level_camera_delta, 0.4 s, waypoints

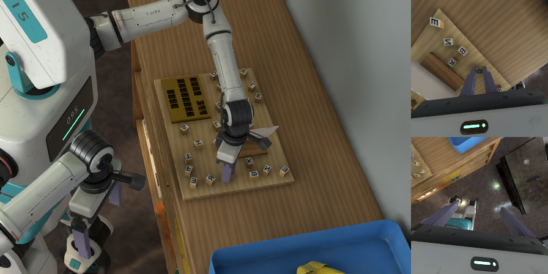R -141 1197 705, 0 100 0, -37 0 -93, 128. L 160 1464 1038, 0 100 0, -37 0 -93, 21. Base. Camera 1507, 5 78 62, 100 -7 0

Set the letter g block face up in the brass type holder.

R500500500 L468465502500509500479 B500500500
